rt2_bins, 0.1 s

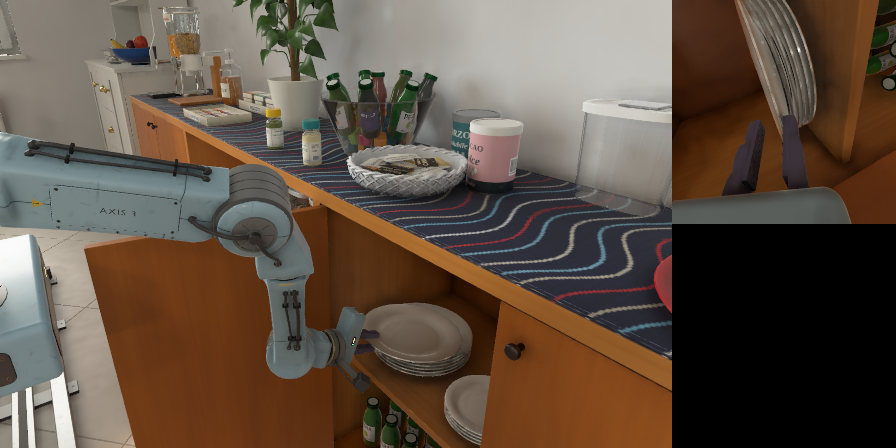R 691 -57 77, 93 0 -38, -38 0 -93, 20. Base. Camera 215 -663 676, 51 77 -39, 83 -56 -2

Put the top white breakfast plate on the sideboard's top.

0 131 128 125 128 128 128 184 128 128 128
